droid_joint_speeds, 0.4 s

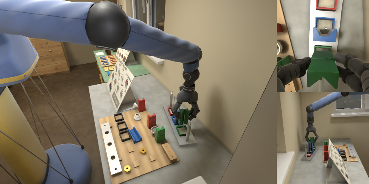R joints 86 39 -113 62 -66 8 128, 911 -475 870, -1 -1 -100, 97 -22 -1, 43, tips 0 -33 176, 15 32 178, -15 32 177. Torso joints 841. Base. Camera 462 -1011 1471, 27 79 -54, 94 -34 -4

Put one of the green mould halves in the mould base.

[-0.08, -0.03, 0.01, -0.07, 0.06, -0.01, -0.03, 0.82, 0.000, 0.000, 0.000, 0.000, 0.000, 0.000, 0.000, 0.000, 0.000, 0.006, 0.000, 0.000, 0.000]
